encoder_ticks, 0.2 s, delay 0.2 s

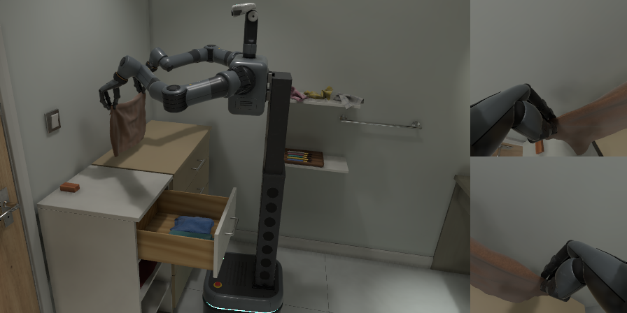R joints 75 68 -72 112 56 -74 78, 638 -175 1271, 0 0 -100, 98 -19 0, 2, tips 15 33 124, 24 51 125, 6 52 125, -13 48 121. L joints 61 55 -51 103 50 -78 58, 668 160 1272, 0 -1 -100, -100 -2 0, 1, tips 16 -34 124, 24 -52 125, 6 -51 125, -13 -48 121. Torso joints 885. Base. Camera -30 1776 1735, 6 -92 -38, -99 -9 5
2903,2820,1227,3323,2687,1207,2935,2,15,33,124,24,51,125,6,52,125,-13,48,121,2738,2679,1462,3219,2617,1161,2710,1,16,-34,124,24,-52,125,6,-51,125,-13,-48,121,885,0,0,2048

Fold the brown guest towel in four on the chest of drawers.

2903,2820,1227,3323,2687,1206,2935,0,19,55,116,23,39,120,6,45,122,-12,48,121,2738,2679,1462,3219,2617,1161,2709,0,19,-58,116,23,-38,120,6,-45,122,-13,-48,121,885,0,0,2048
